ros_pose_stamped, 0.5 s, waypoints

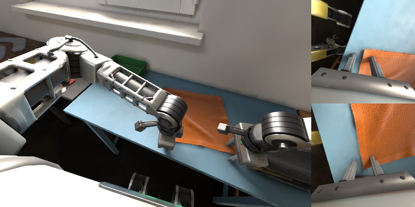R 303 -209 794, 8 1 -100, 99 7 8, 40. L 293 23 794, 8 1 -100, 99 7 8, 40. Base. Head 14 52. Camera 113 19 1232, 60 15 -78, 25 -97 0
right_pose: {position: {x: 0.3032, y: -0.2094, z: 0.7944}, orientation: {x: 0.682, y: 0.730, z: 0.029, w: 0.027}}
right_gripper: {position: 0.0402}
left_pose: {position: {x: 0.2930, y: 0.0228, z: 0.7944}, orientation: {x: 0.682, y: 0.730, z: 0.029, w: 0.028}}
left_gripper: {position: 0.0403}
base: {forward: 0.0000, left: 0.0000, turn_left: 0.000}
head: {pan: 0.248, tilt: 0.900}

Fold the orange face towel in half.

right_pose: {position: {x: 0.3112, y: -0.2091, z: 0.7932}, orientation: {x: 0.683, y: 0.730, z: 0.030, w: 0.028}}
right_gripper: {position: 0.0222}
left_pose: {position: {x: 0.2983, y: 0.0233, z: 0.7919}, orientation: {x: 0.683, y: 0.730, z: 0.029, w: 0.027}}
left_gripper: {position: 0.0225}
base: {forward: 0.0000, left: -0.0001, turn_left: 0.000}
